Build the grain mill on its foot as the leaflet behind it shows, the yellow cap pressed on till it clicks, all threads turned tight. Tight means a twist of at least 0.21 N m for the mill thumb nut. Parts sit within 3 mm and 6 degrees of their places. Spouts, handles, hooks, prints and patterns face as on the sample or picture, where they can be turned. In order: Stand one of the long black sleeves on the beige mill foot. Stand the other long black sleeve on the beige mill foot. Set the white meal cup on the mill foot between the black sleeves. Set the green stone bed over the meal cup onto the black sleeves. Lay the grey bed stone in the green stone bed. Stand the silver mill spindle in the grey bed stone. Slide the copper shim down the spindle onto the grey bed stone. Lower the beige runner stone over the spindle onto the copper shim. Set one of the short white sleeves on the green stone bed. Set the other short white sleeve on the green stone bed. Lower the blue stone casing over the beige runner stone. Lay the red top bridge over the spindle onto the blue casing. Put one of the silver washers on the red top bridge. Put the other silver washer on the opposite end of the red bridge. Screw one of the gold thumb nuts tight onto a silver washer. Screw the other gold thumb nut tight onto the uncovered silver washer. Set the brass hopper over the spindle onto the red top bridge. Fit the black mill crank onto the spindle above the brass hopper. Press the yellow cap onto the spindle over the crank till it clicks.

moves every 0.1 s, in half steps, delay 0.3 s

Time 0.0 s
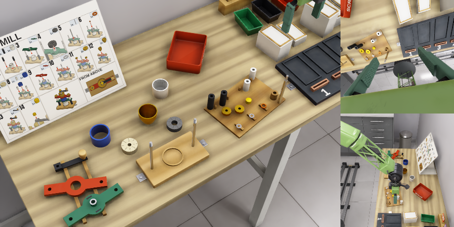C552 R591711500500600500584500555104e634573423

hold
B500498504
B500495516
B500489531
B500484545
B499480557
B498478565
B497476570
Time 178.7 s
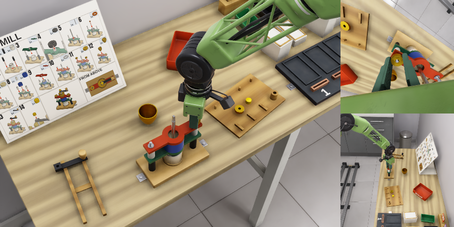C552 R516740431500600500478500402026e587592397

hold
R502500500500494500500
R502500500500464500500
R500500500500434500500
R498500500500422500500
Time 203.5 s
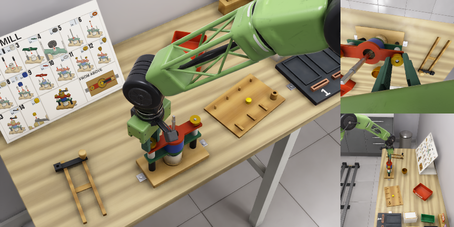C552 R487739413500600500442500418027e572603385

R500500500500582500500
R500500500500582500500
R500500500500582500500
R500500500500582500500
R500500500500582500500
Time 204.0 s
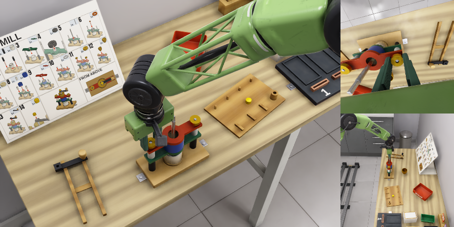C552 R487739413500600500411500455027e572603385

R500500500500582500500
R500500500500582500500
R500500500500582500500
R498500500500582500500
R498500500500582500500
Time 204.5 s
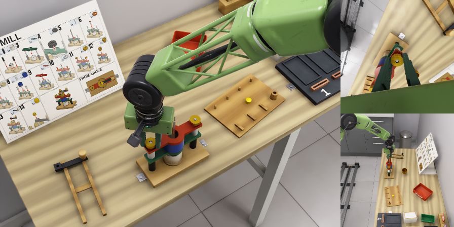C552 R487739413500600500404500530027e572603385

R498500500500582500500
R500500500500582500500
R500500500500582500500
R500498500500582500500
R500498500500582500500
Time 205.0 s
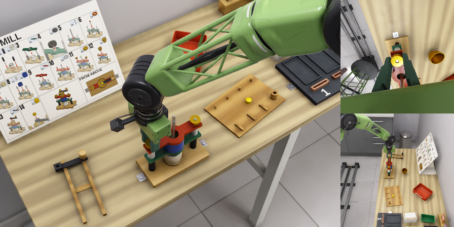C552 R487739413500600500452500588026e572603385

R500498500500582500500
R500498500500582500500
R500498500500582500500
R500498500500582500500
R500498500502584500500
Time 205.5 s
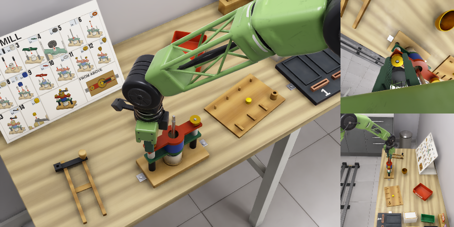C552 R487740413500600500527500596026e572603385

R500498500502584500500
R500498500500582500500
R500498500500582500500
R500498500500582500500
R500498500500582500500
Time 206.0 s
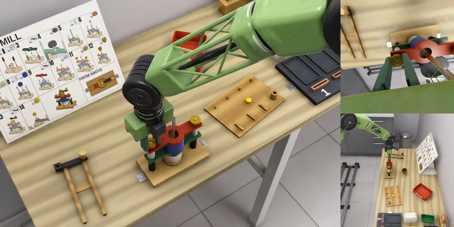C552 R487740413500600500587500549026e572603385

R500498500500582500500
R500498500500582500500
R500498500500582500500
R498498500500582500500
R498498500500582500500
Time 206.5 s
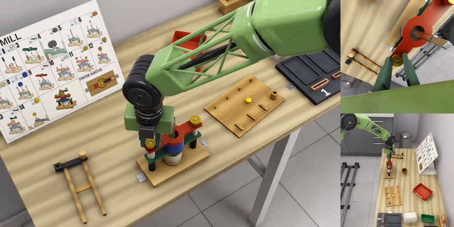C552 R487740413500600500597500474026e572603385

R498498500500582500500
R498498500500582500500
R498498500500582500500
R498498500500582500500
R498498500500570500500
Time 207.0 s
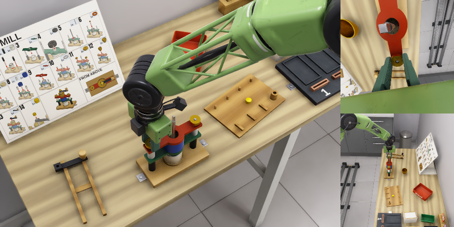C552 R487740413500600500551500414026e572603385

R498498500500552500500
R498498500500530500500
R498498500502512500500
hold
hold
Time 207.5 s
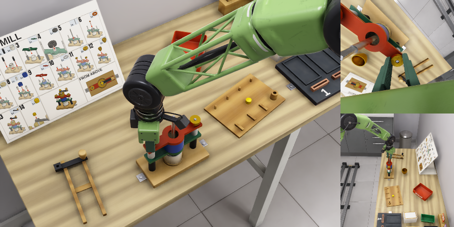C552 R487740413500600500492500400026e572603385

R498498500500500500510
hold
hold
hold
R500500500500490500500
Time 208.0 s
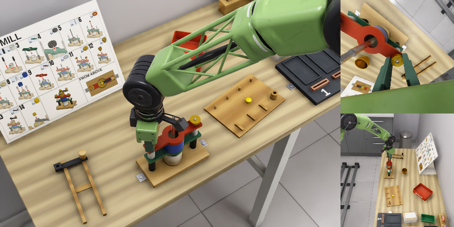C552 R487740413500600500488500401029e572603385

R500500500500462500500
R502500500500434500500
R502500500500422500500
R500500500500420500500
R500500500500420500500
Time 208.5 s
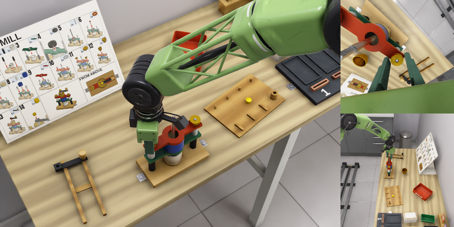C552 R487739413500600500508500400036e572603385

R500500500500420500500
R500500500500420500500
R500500500500420500500
R500500500500420500500
R500500500500420500500
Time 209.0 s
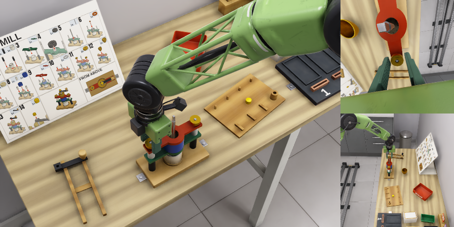C552 R487739413500600500574500433036e572603385

R500500500500420500500
R500500500500420500500
R500500500500420500500
R500500502500420500500
R500500502500422500500
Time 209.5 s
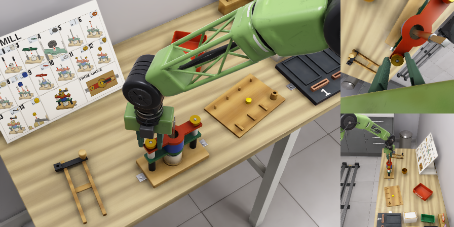C552 R487739413500600500600500502036e572603385

R500500500500422500500
R500500498500420500500
R500500500500420500500
R500500500500420500500
R500500500500420500500
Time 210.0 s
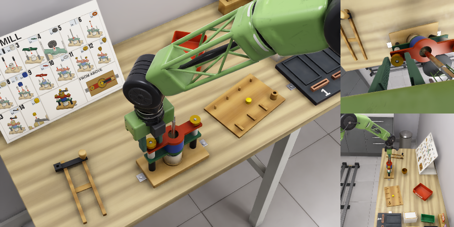C552 R487739413500600500572500570036e572603385

R500500500502420500500
R500500500502420500500
R500500500500420498500
R500500500500420498500
R500500500500420500500
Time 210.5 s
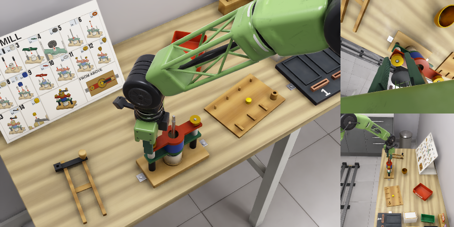C552 R487739413500600501504499600036e572602385

R500500500500420500500
R500500502500420500500
R500500500500420500500
R500500500500420500500
R500500500500420500500
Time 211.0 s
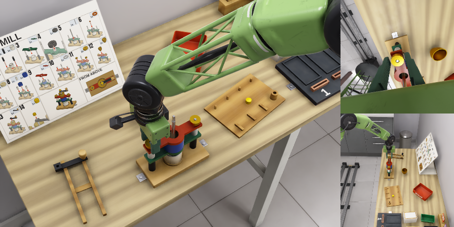C552 R487739413500600500435500576036e572603385

R500500500500420500500
R500500500500420500500
R500500500500420500500
R500500500500420500500
R500500500500420500500
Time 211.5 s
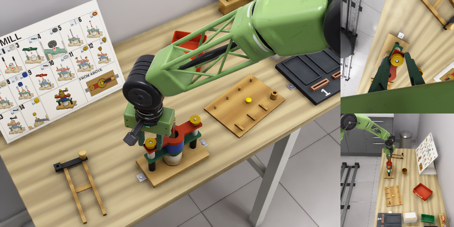C552 R487739413500600500401500510036e572603385

R500500500500422500500
R500502500500434500500
R500500500500450500500
R500502500500472500500
R500502500500490500500
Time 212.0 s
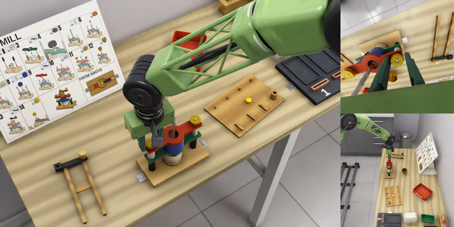C552 R487739413500600500420500441036e572603385

hold
R500500500500500500464
hold
hold
hold
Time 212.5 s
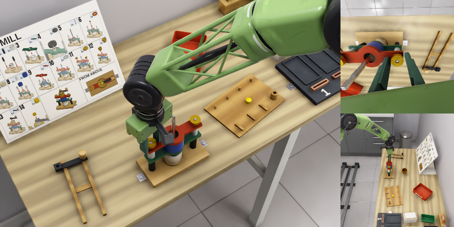C552 R487740413500600500432500427036e572603385

hold
hold
R500500500500534500500
R500500500500568500500
R500500500500580500500
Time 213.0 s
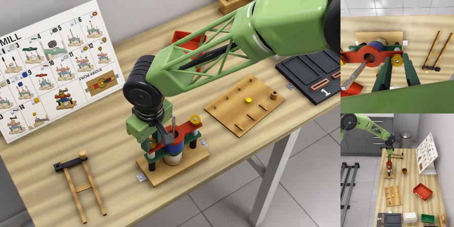C552 R487740413500600500432500427027e572603385

R500500500500580500500
R500500500500580500500
R500500500500580500500
R500500500500580500500
R500500500500580500500
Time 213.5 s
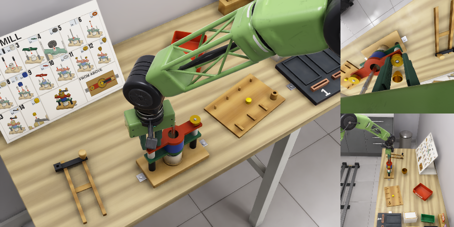C552 R487740413500600500402500481026e572603385

R500498500500580500500
R500498500500580500500
R500498500500580500500
R500498500500580500500
R500498500500580500500
